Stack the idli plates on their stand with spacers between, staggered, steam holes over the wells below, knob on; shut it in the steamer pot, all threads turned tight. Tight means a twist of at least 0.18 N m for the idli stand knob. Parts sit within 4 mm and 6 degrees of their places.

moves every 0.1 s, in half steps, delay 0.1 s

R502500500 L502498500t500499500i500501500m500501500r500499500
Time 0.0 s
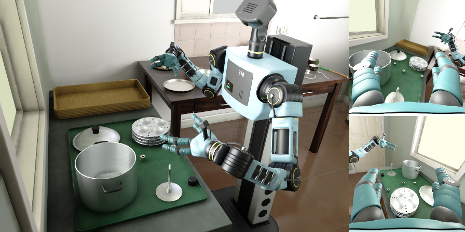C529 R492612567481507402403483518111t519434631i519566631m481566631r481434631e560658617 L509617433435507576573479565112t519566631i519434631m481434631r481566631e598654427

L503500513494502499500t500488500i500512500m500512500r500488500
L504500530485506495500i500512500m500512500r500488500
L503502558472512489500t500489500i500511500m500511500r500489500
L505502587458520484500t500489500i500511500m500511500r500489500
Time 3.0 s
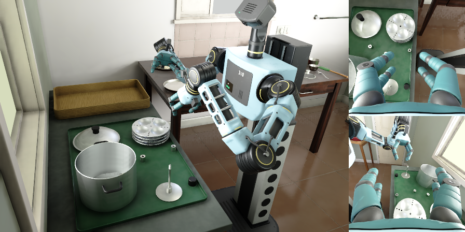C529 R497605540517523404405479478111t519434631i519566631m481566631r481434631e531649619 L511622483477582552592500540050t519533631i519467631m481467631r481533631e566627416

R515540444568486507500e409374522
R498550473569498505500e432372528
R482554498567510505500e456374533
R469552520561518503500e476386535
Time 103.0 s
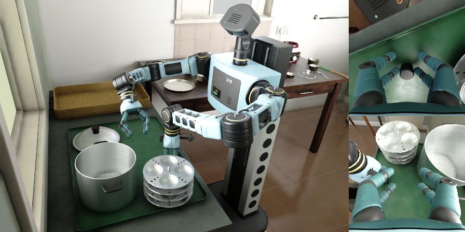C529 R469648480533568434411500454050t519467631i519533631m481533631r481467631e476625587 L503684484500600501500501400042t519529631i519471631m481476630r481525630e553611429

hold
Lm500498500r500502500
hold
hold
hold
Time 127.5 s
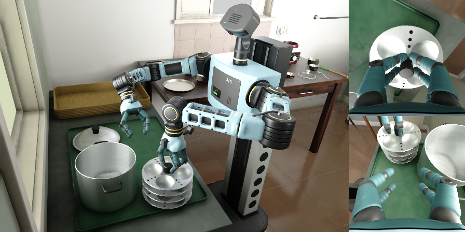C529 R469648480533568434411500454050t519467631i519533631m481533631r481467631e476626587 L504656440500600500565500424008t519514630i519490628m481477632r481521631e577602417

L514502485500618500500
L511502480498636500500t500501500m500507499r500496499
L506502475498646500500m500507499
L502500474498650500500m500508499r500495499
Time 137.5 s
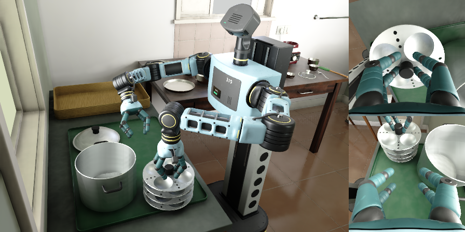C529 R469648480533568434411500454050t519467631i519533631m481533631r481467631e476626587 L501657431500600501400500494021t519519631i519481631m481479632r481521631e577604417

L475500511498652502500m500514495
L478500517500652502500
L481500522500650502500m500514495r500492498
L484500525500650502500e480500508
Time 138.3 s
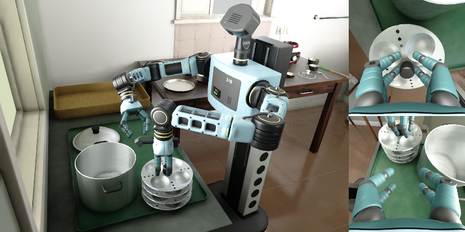C529 R469648479533568434411500454050t519467631i519533631m481533631r481467631e476625587 L495657435500600500489500599021t519519631i519481631m481479631r481521632e570605419

L514500528500652500500m500516494r500490497
L519500527500652500500r500489497
L522500521500650500500
L523500515500644500500m500517494e513500495
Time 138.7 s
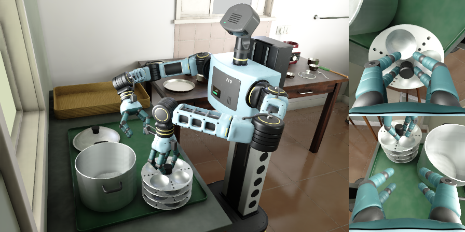C529 R469648480533568434411500454050t519467631i519533631m481533631r481467631e476625587 L497657439500600500572500569021t519519631i519481631m481479631r481521632e570605419

L524500510500634500500
L522500503500606500500r500488496
L516500502500566500500m500518494
hold
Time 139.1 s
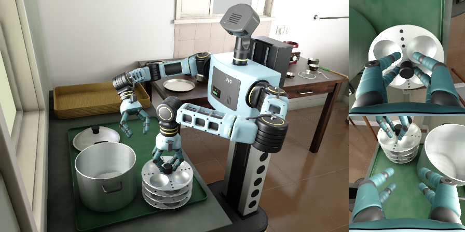C529 R469648480533568434411500454050t519467631i519533631m481533631r481467631e476625587 L500657441500600500600500507021t519519631i519481631m481479631r481521632e573606418

hold
Lm500519493r500488496
Lr500487496
hold
Lt500511500i500489500m500508495r500499497
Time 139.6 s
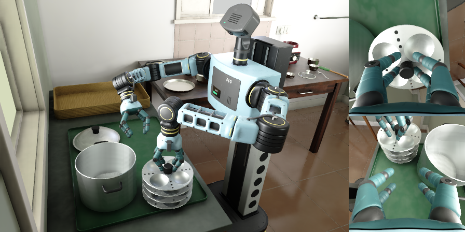C529 R469648480533568434411500454050t519467631i519533631m481533631r481467631e476625587 L500657441500600500600500498021t519519631i519481631m481479631r481520631e574606417

Lm500507495r500501497
Lt500509500m500505496r500502498
Lm500503497r500503499
Lm500502499r500503500
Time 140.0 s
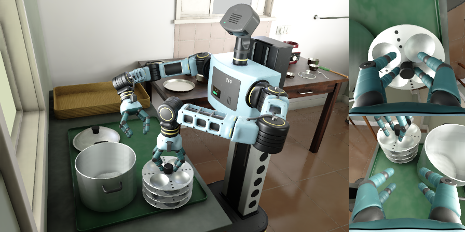C529 R469648480533568434411500454050t519467631i519533631m481533631r481467631e476625587 L500657441500600500600500498042t519529631i519471631m481479629r481523629e574606417

L502496500m500501499r500505501
L500496500500482500500m500500499r500505502
L494496501500452500500m500499500
L488498499500416500500m500498501r500503501
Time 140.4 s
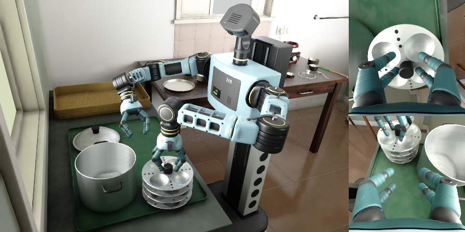C529 R469648480533568434411500454050t519467631i519533631m481533631r481467631e476625587 L500657441500600500600500503043t519530631i519470631m481476629r481528630e574606417

L482498498500386500500m500497501
L479498493500368500500m500496502
L480498487500360500500m500496501e484496507
L485498484500358500500m500496501e488492506
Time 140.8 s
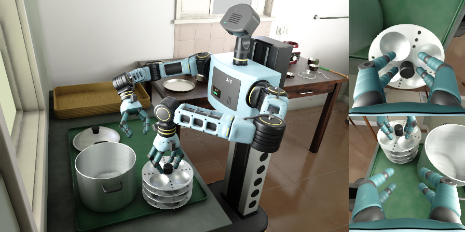C529 R469648480533568434411500454050t519467631i519533631m481533631r481467631e476625587 L498657440500600500582500558043t519530631i519470631m481473630r481530631e571606418

L490498481500358502500
L493498478500356502500
L497498477500356502500
L501500476500356500500
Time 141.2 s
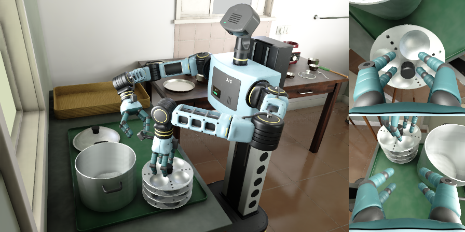C529 R469648480533568434411500454050t519467631i519533631m481533631r481467631e476625587 L495657437500600500519500598043t519530631i519470631m481470631r481530631e570605419

L507500479500356500500
L511498480500356500500
L517498481500356500500e515492495
L520498484500356500500
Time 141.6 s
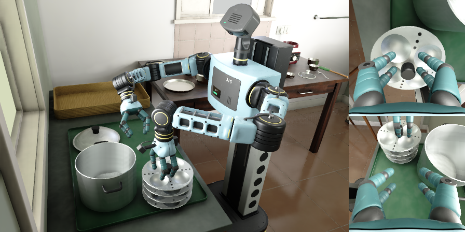C529 R469648480533568434411500454050t519467631i519533631m481533631r481467631e476625587 L496657433500600500445500583043t519530631i519470631m481470631r481530631e571605418

L523498489500356500500
L524498493500356500500
L525498497500356500500
L526498502500356500500
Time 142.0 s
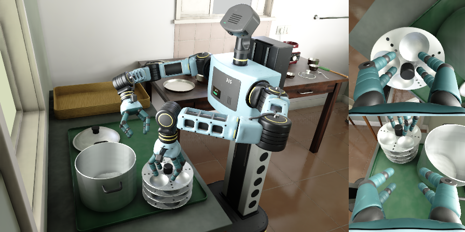C529 R469648480533568434411500454050t519467631i519533631m481533631r481467631e476626587 L499657431499600500402499521043t519530631i519470631m481470631r481530631e575604417

L525498508500356498500
L524498512502356498500e517494496
L521498515502356498500
L518498519500362500500
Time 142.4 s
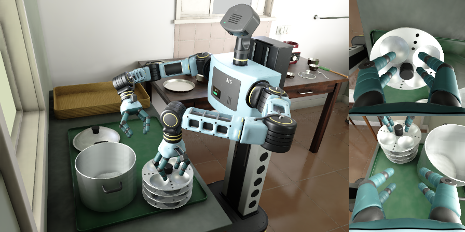C529 R469648480533568434411500454050t519467631i519533631m481533631r481467631e476626587 L503657432500600500416500446043t519530631i519470631m481470631r481530631e578604416

L512498519500372500500
L506500518500400500500
L504500511500436500500
hold
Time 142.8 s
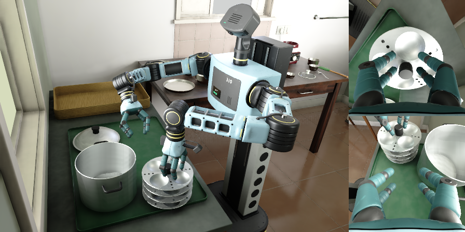C529 R469648480533568434411500454050t519467631i519533631m481533631r481467631e476626587 L505656434500600500461500408043t519530631i519470631m481470631r481530631e580603416

hold
L502498502
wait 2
Lt500489500i500511500m500511500r500489500
Lt500495499i500508499m500508499r500492499
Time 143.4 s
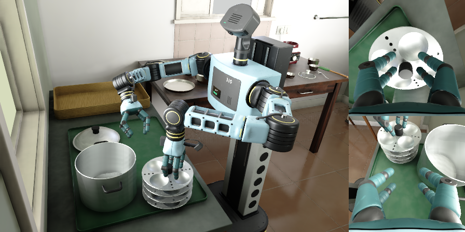C529 R469648480533568434411500454050t519467631i519533631m481533631r481467631e476626587 L505657435500600500474500404043t519530631i519470631m481470631r481530631e579603416

Lt500496500i500504500m500503500r500496500
Lt500498500i500503500m500501500r500497500
Lt500491498i500513497m500514497r500487497
Lt500483494i500524491m500526491r500476491
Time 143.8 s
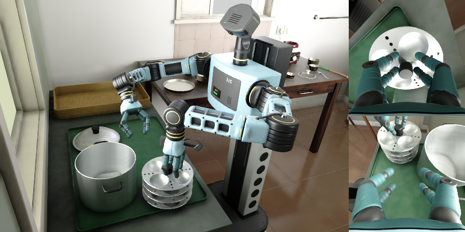C529 R469648480533568434411500454050t519467631i519533631m481533631r481467631e476626587 L505657435500600500473500404030t519523631i519477631m481475631r481523631e579603416

Lt500481492i500528486m500531486r500472486
Lt500491496i500515493m500525490r500477490
Lt500510505i500485507m500503500r500500501
Li500484507m500504500
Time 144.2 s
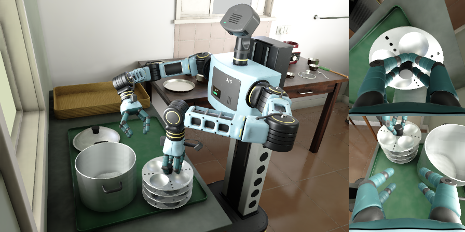C529 R469648480533568434411500454050t519467631i519533631m481533631r481467631e476626587 L505657435500600500473500404000t519508626i519497624m481478631r481519630e579603416

L500500498500518500500t500509504m500505500
L499502494500548500500m500507499
L497502487500584500500m500507499
L493502484500612500500m500508499r500497500e491500502
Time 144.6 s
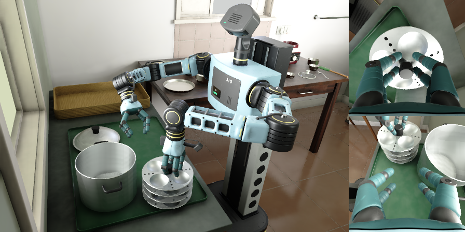C529 R469648480533568434411500454050t519467631i519533631m481533631r481467631e476626587 L505656434500600500466500406020t519519631i519482631m481477632r481521632e579603416

L488502481500630500500
L483502484498640500500m500508498r500496499
L480502487498644500500m500508498
L479502491498644502500m500509498r500495499
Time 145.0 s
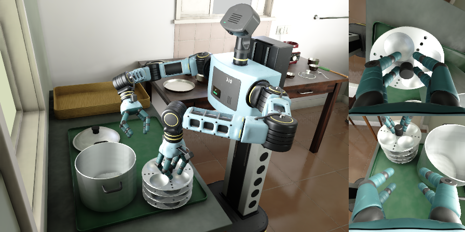C529 R469648480533568434411500454050t519467631i519533631m481533631r481467631e476625587 L503657432500600501417500445021t519519631i519481631m481478632r481521632e578604416

L478502497500644502500
L477502501500644502500r500494498
L478502505498646500500m500509497e471500510
L479502512498646500500m500509497r500493498e473496510
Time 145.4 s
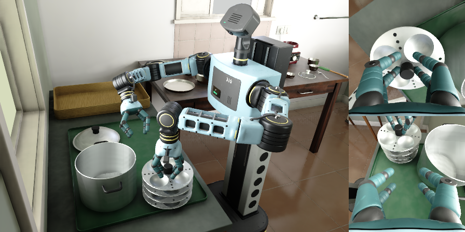C529 R469648480533568434411500454050t519467631i519533631m481533631r481467631e476625587 L499657431500600501402500518021t519519631i519481631m481480632r481522632e575605417

L482502514498646500500m500509497r500492498
L485500519500644502500
L489500522500644502500m500509497r500490497
L494500525500644502500
